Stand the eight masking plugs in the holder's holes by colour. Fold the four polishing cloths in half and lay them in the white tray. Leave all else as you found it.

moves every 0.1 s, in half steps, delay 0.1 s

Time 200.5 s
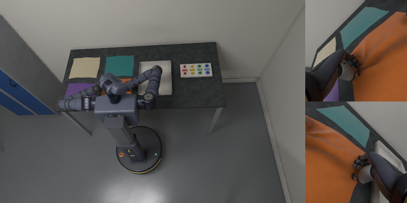C562 R403931512500600500502500600019t515530624i524564625m507563625r490540566l479539559e476854504 L346931513500600500498500400005t515463624i523441625m506444624r490459563l479460557e278869444

Rt500497501m500501501 Lt503474488i498512495m499512494r500500497l500500498
Ri500503501 Lt503474487i498514494m499512493
Ri500502501m499501501 Lt503476488i498513495m499512494r500500497l500500498
Rt500498501 L498504499r500500497l501499498
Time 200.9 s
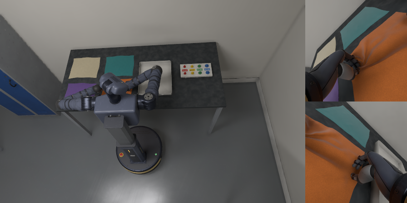C562 R403931512500600500502500600018t515530625i524563626m506563626r490540566l479539559e476854504 L346931513500600500498500400000t516457622i523443624m507446623r490459560l479460555e278869444

Ll501499498
Lt503476488i498513495m498513494r500499497l500499498
Ll500500498
Rt500498500i501501500 Li498514495l500499498
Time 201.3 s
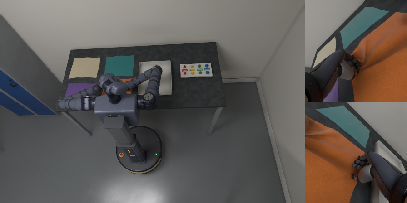C562 R403931512500600500501500600018t515530625i524563626m506563626r490540566l479539559e476854505 L346931513500600501498501400000t516457622i523443624m505447624r490459557l479459552e278869444

Rt500499500 Lr499499499l500499499
Lt503475487
Ri500501500 Li498514494r499498499
hold
Rt501500500m501501500
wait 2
Ri499500500
Rt501501500
Ri500499500
Ri500499500
Rm499500500
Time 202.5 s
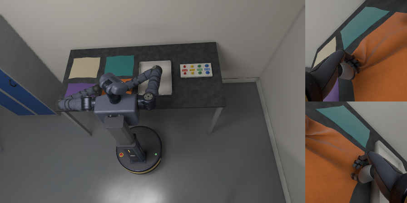C562 R403931512500600500502500600017t515530625i524562626m506563625r490540566l479539559e476854504 L346931513500600501498501400000t516457622i524443625m504448624r489457556l478458551e278869444

hold
Ri500498500
Rt501502500
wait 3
Rt501503499i500498499
hold
hold
Rm501499500
Rt502503499i500501500
hold
hold
Rm500499500
Rt500502500
hold
Ri500502501
Rt500501500
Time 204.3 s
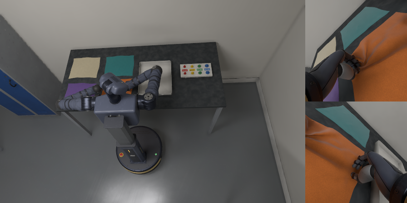C562 R403931512500600500501500600015t515532624i523561625m506562625r490540566l479539559e476854504 L346931513500600501498501400000t516457622i524443625m505448624r489457556l478458551e278869444

hold
hold
Rt499500500m499499500
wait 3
Ri500503501
Rt499499501
Ri501503501
Rm501500501
Rm501500500
Rt499498500
Rm500501500
Rt499497500
Ri501503500
hold
Rt499497500
hold
hold
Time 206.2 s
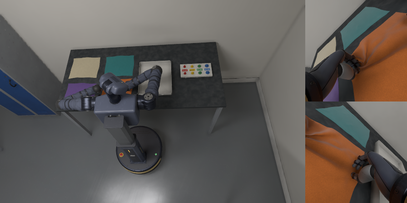C562 R403931512500600500502500600015t515532624i524562625m506562625r490540566l479539559e476854504 L346931513500600501498501400000t516457622i524443625m505448624r489457556l478458551e278869444

Rt499497501i500502501
R500504500
R501500498m500502501
R501496498
R500492500m500501500 L500502497
R500488500t500501500i500499500m500499500
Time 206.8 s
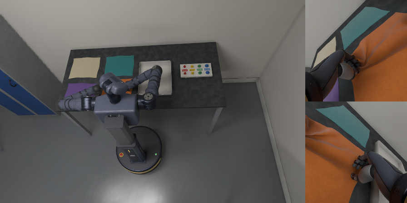C562 R403930511500600500501500600020t514529625i524564626m506563626r490540566l479539559e476853505 L346931513500600500498500400000t516457622i524443624m505448624r489457556l478458551e278869444

R500490500
R500494500
Ri500499500
Rt500501500
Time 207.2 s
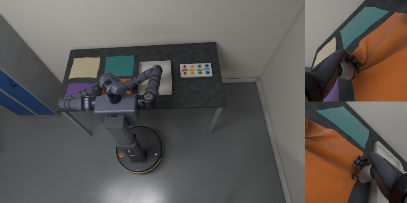C562 R403929511500600500502500600016t515531625i524563626m506562626r490540566l479539559e477853505 L346931513500600500498500400000t516457622i524443624m505448624r489457556l478458551e278869444

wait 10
Rt500494500i500506500m500506500
Rt500487500i500513500m500513500
hold
Ri500507499
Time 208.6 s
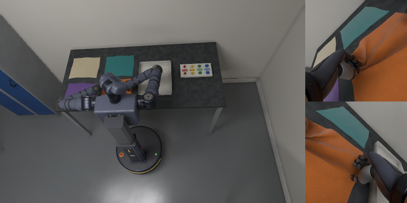C562 R403929511500600500502500600039t515520625i524574626m506574626r490540566l479539559e476853505 L346931513500600500498500400000t516457622i524443624m505448624r489457556l478458551e278869444

hold
hold
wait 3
R498498499
hold
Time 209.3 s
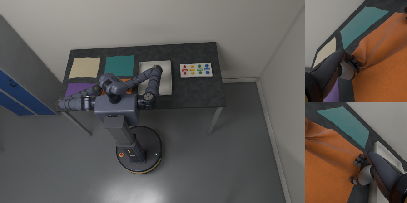C562 R403928511500600500502500600042t515518625i524575625m506575626r490540566l479539559e476853505 L346931513500600500498500400000t516457622i524443624m505448624r489457556l478458551e278869444

R498500499
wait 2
R500502500
R500504500
R500508500
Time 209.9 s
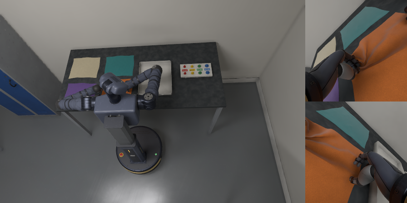C562 R403929511500600500502500600042t515518625i524575625m506575626r490540566l479539559e476853505 L346931513500600500498500400000t516457622i524443624m505448624r489457556l478458551e278869444

R500510500
R501510498
R501508498
hold
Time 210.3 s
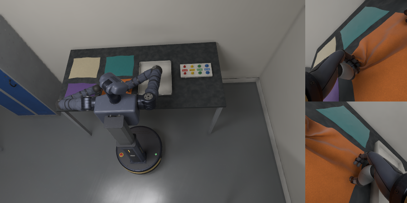C562 R403931511500600500501500600042t515518625i524575625m506575626r490540566l479539559e476854504 L346931513500600500498500400000t516457622i524443624m505448624r489457556l478458551e278869444

hold
Rt500505500i500497501m500496500 Lt502477489i497513495
Rt500507500i500496501m500495500 Lt501483492i498510496m501508496
Ri500495500m500494500 Lt501486494i499508497m501506497
Rt500506500i500493500m500494500 Lt501489496i499507498m501505498
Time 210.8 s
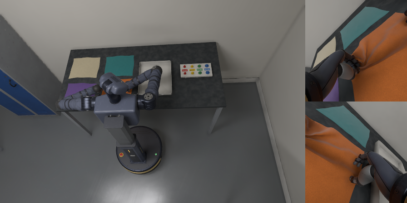C562 R403931511500600500502500600036t515522625i524572626m506573626r490540566l479539559e476854504 L346931513500600500498500400000t516457622i523443625m505448624r489457556l478458551e278869444

Rt500506499i500493499m500494499 Lt500490497i499506498m500505498
Rt500506500i500494500m500494500 L500502500t500491497m500504498
Rt500506500i500494500m500494500 Lt499492497
Ri500495500m500497500 Li499505499
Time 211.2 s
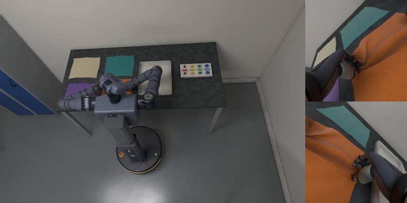C562 R403931511500600500502500600025t515527625i524565625m507570626r490540566l479539559e476854504 L346931513500600500498500400000t517457623i524443625m506447625r489457556l478458551e278869444

Rt500507499i500494500m500499499
Rt500508499i500494500 Lt499493497m499504498
R500504500i499494500
Rt500505500i499494500 Lt499493498
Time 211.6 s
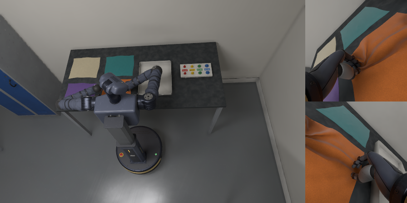C562 R403931511500600500501500600016t515533625i524557626m507570626r490540566l479539559e476854504 L346931513500600500498500400000t517458623i523444625m506447624r489457556l478458551e278869444

Rt500506500i500494500
Rt500507499i500494499
Rt501503499i500493498
Rt501508498i499497499m500497499
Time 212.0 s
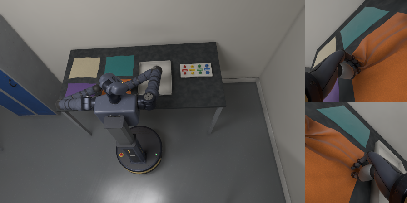C562 R403931511500600500501500600011t514534626i524550625m507569626r490540566l479539559e476854504 L346931513500600500498500400000t517458623i523443625m506447625r489457556l478458551e278869444

Rt502512497i499497499m499494499r500500498l500501498
Rt502516495i498497499m499493498r500500497l501500497 Lt499492497i499505498
Rt502520492i498493497m499491497l501500497 Lt500485493i498509496m500508496r500501501
Rt503523490i497489495m500489496r500500497l501501497 Lt501479490i498512495m500511494
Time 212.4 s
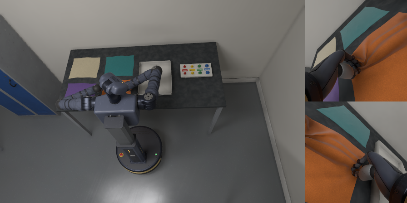C562 R403931511500600500501500600000t514544623i523549625m506564624r490540563l479539557e476854504 L346931513500600500498500400000t517458623i523444625m506447625r490457556l478458551e278869444

Rr500500497l501500497 Lt501479490
Rl500500498 Lr500499499
Rm499492497r500500497l500500498
Rl500500498
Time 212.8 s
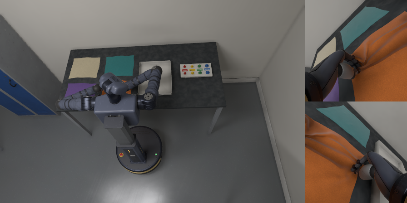C562 R403931511500600500501500600000t514550621i524545624m506562624r490540561l479539554e476854504 L346931513500600500498500400000t518457623i524444625m508448624r490457556l478458551e278869444

Rr500501497l500501498
hold
Rl500501499
Rr499501499l500501499
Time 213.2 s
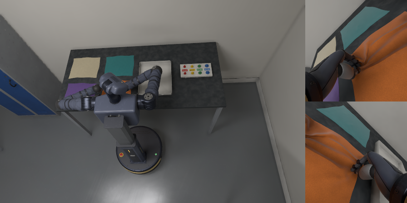C562 R403931511500600500501500600000t514550621i524545624m506562624r490541557l478541551e476854504 L346931513500600500498500400000t518457623i524444625m508448624r490457556l478458551e278869444

hold
Rr500501499l500501499
Rr500501499 L501500498
R500498500
R500496500r500502499 L500496500
R501492498e499492502 L500492500
R503490500t504514493e499490502 L500490500
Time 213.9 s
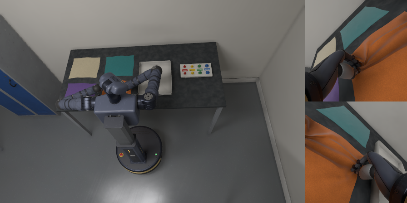C562 R402930511500600500501500600000t514551620i524545624m505560623r490543556l478542551e476854505 L346930513500600500498500400000t518457623i524444625m509448624r490457556l478458551e278868444

R500490500e499492502 L500488500
R499488502e500490503 L500486500
R499484502 L500484500
R499482502 L500484500
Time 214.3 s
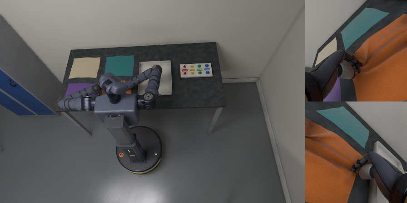C562 R403928511500600500502500600000t514553620i524545624m505558622r490543556l478542551e476851505 L346928513500600500498500400000t518457623i524444625m509448624r490457556l478458551e277867445

R500482500 L500482500
R502480501 L500480503
R502478504i496494497 L500478503
R499480504 L502480501
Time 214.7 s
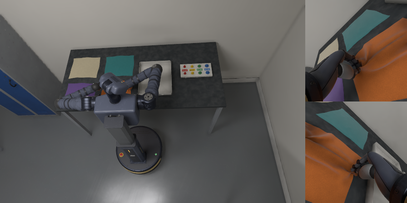C562 R403923512500600500502500600000t514553620i524545624m505558622r490543556l478542551e477849505 L346923513500600500498500400000t518457623i524444625m509448624r490457556l478458551e277866445

R499486502 L500486500
R500492500 L500492500
Ri498492496
hold
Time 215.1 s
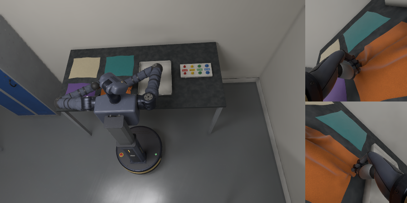C562 R403921512500600500502500600000t513554619i522546624m505558623r490543556l478542551e477848505 L346921513500600500498500400000t518457623i524444625m509448624r490457556l478458551e277865445

L500500500
hold
Rm501496498
Rt503507497i499498499
Rt502489504i501515504m500488489r500499501
Rt500463508i499538505m499485475r499500503l500499501
Rt499448507i496550502m500485461r500498506l501498505
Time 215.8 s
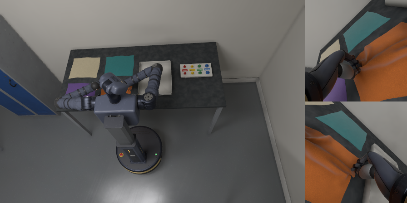C562 R403921512500600500502500600000t516548621i524557627m505554617r490543557l478541551e477848505 L346921513500600500498500400000t518457623i524444625m509448624r490457556l478458551e277865445

R500500500t497448504i492545498m500489461r500498508l501498507
Rt502468497i494526495m501500478l501499507
Rt502480496i496511497m501500490r500499504
Rm501500495l500500502
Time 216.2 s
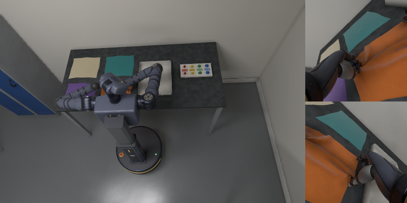C562 R403921512500600500502500600062t514497625i517603625m506544578r490541564l479539558e477848505 L346921513500600500498500400000t518457623i524444625m509448624r490457556l478458551e277865445

Ri499502499r500500501
Rm500500499r500500501
hold
hold
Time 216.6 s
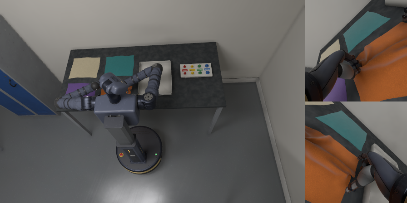C562 R403921512500600500502500600072t515488623i516606623m506544574r490540566l479539559e477848505 L346921513500600500498500400000t518457623i524444625m509448624r490457556l478458551e277865445

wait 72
Rt500507502i500494502
Rt500516502i499483502
R498500499i500483501
Rt500511500i500488500
Rt500508499i500489500
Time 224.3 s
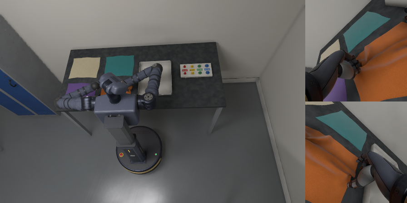C562 R402921512500600500502500600047t515504625i515588625m506544574r490540566l479539559e477848506 L346921513500600500498500400000t518457623i524444625m509448624r490457556l478458551e277865445

Rt500509499i500487500
R500500500t500511500i500488500
Rt500511500i500495500
Rt500501500i500498500
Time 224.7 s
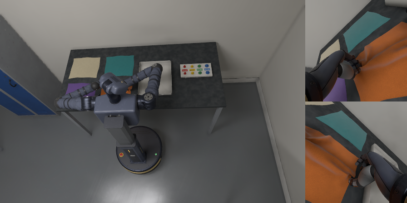C562 R402921512500600500502500600029t515515625i515575625m506543574r490540566l479539559e477848506 L346921513500600500498500400000t518457623i524444625m509448624r490457556l478458551e277865445

Rt500507499i500490498m500500499r500500499l500500499
Rt500503500i500498500m500500501r499500500l500499500
Rm500500501r499500500
Rm500500501r500500501l500500501
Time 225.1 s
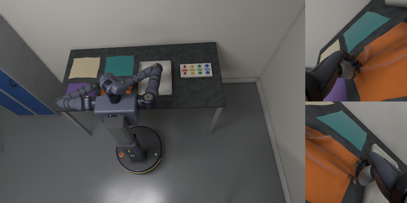C562 R402921512500600500502500600023t515520624i515572625m506543575r490540566l478539559e477848506 L346921513500600500498500400000t518457623i524444625m509448624r490457556l478458551e277865445

R500500500
R497502500
R496504499
R498506499
R498506499
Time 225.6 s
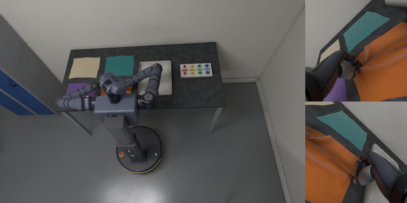C562 R402921512500600500501500600024t515520625i515573625m506543575r490540566l478539560e476849505 L346921513500600500498500400000t518457623i524444625m509448624r490457556l478458551e277865445

R498506499
R498512499
R500518500
R500520500e493506499
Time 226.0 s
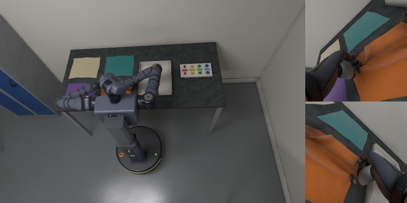C562 R401924512500600500501500600024t515520625i515573625m506543575r490540566l478539560e476851505 L346921513500600500498500400000t518457623i524444625m509448624r490457556l478458551e277865445

R500522500
R498520499
R500518497
R500512500
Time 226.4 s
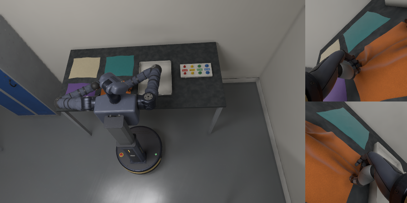C562 R401928512500600500502500600024t515520624i515573625m506543575r490540566l478539560e475853505 L346921513500600500498500400000t518457623i524444625m509448624r490457556l478458551e277865445

R500510500
R500508500
hold
hold
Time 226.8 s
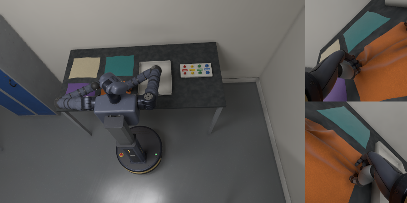C562 R401930512500600500502500600024t515520624i515573625m506543575r490540566l478539560e475854505 L346921513500600500498500400000t518457623i524444625m509448624r490457556l478458551e277865445

Rt500503500i500497500 Lt500480491m497510495
Rt500506500i500495500 Lt500481492i497511496m497509495
Ri500495500 Lt500482492i497510496
Rt500505500i500495500
Rt500504500i500495500 Li498510496
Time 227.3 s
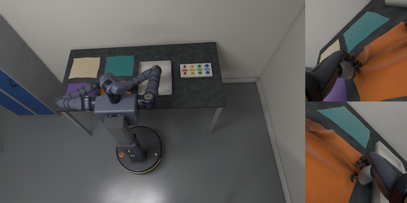C562 R401930512500600500502500600015t515526625i516568626m506543575r490540566l478539560e475854505 L346921513500600500498500400000t517457623i523444625m507448624r490457556l478458551e277865445

Rt500504500i500495500 Lt501483493m499509496
Rt500505500i500494500
Rt499505500i500494500 Lm499508496
Rt499505500i500494500
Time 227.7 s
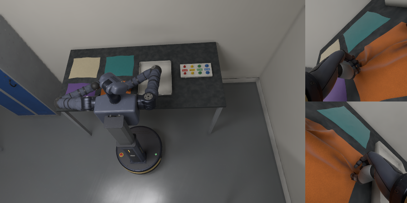C562 R401930512500600500502500600007t515531625i516561626m506543575r490540566l478539560e475854505 L346921513500600500498500400000t517457623i523444625m507448625r490457556l478458551e277865445

Rt500505500i501494500
Rt500505500i501494500
Rt500505500i501494500
Rt500505500i501494499
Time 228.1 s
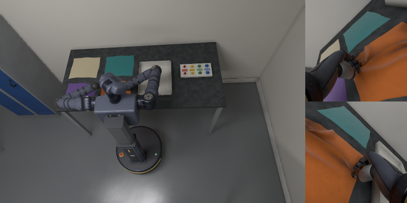C562 R401930512500600500502500600000t515536625i516556626m506543575r490540566l478539560e475854505 L346921513500600500498500400000t517457623i523444625m507448625r490457556l478458551e277865445

Rt500506499i501492498
R501502498t500507500i501492498
Rt500508499i500498499
Rt501506498i501494498 Lt500484493
